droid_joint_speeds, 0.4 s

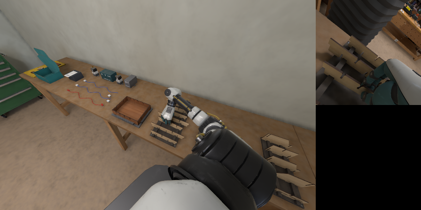R joints 9 45 88 81 -109 -105, 329 -411 50, 0 0 -100, -37 93 0, 0, tips 16 38 124, 24 53 126, 6 53 125, -10 40 64, -21 39 58. Torso joints 450. Base. Head -42 46. Camera 51 -59 704, 52 -46 -73, -66 -75 0

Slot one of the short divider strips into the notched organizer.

[0.02, 0.27, 0.26, 0.39, 0.04, 0.41, 1.00, 0.000, 0.000, 0.000, 0.000, 0.000, 0.000, 0.000, 0.000, 0.000, 0.000, 0.000, -0.010, 0.001, 0.000, -0.006, 0.000, 0.000, 0.000, 0.000, 0.00, 0.00]
